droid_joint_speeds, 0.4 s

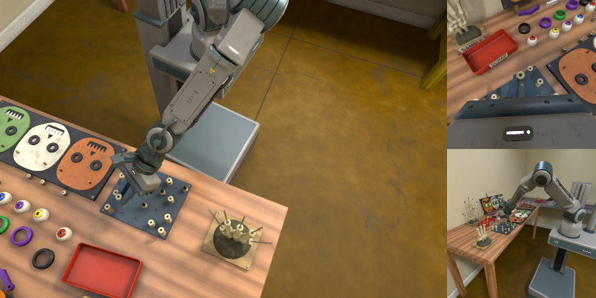R joints 38 48 -49 110 -70 -3 -62, 132 -607 88, -27 -65 -71, -93 37 1, 11. Torso joints 489. Base. Camera 474 -728 871, -20 43 -88, 88 48 3

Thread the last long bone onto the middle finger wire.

[0.09, -0.58, 0.63, 0.06, 0.03, 0.58, -0.44, 1.00, 0.000, 0.000, 0.000, 0.000]
